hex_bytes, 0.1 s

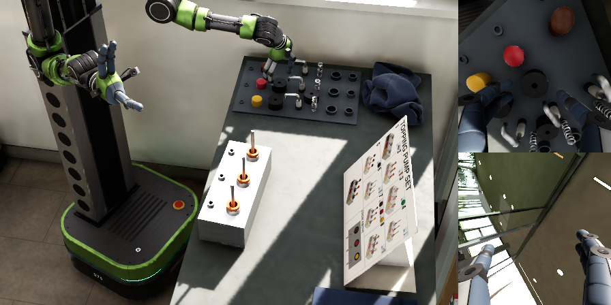R -263 922 1147, 44 -69 -57, -42 -72 56, 126, tips 0 -75 146, 12 74 147, -12 74 147. L 135 1482 1834, 0 100 0, 77 0 64, 69, tips 0 44 146, 12 -43 146, -12 -43 147. Base. Camera 1551, -2 71 70, 100 3 0

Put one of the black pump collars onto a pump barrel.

80080080080080080000080080080080080080080080080080380686580080080087B800800800800800800800800800800800800
